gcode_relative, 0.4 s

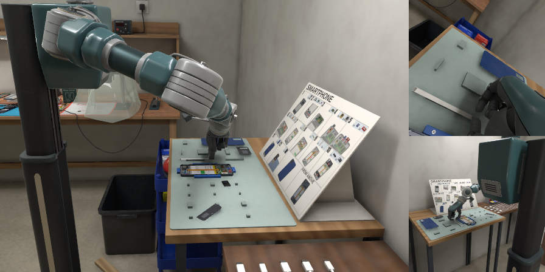R 426 43 864, -5 2 -100, 9 100 2, 3, tips 18 34 106, 18 60 108, 6 44 74, -9 40 66, -21 39 60. Base. Camera 308 -979 1306, 9 94 -33, 100 -8 2

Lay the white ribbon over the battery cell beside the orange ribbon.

G91 G1 X-0.1 Y0.0 Z-6.2 A0.0 B0.0 C0.0 S4.1
